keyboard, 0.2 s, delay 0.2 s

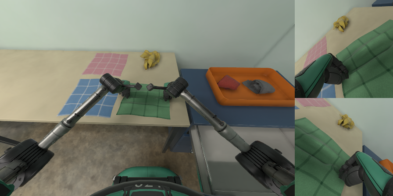R 105 490 381, 0 100 0, 8 0 100, 0, tips 16 34 124, 21 49 125, 3 46 125, -13 47 122, -28 49 109. L -116 489 396, 0 100 -1, -8 -1 -100, 0, tips 15 -39 125, 21 -52 126, 3 -46 124, -13 -47 121, -28 -49 109. Base. Head 0 45. Camera 1284, 0 79 61, 100 0 0

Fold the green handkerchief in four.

R> r9 L> d1 r9
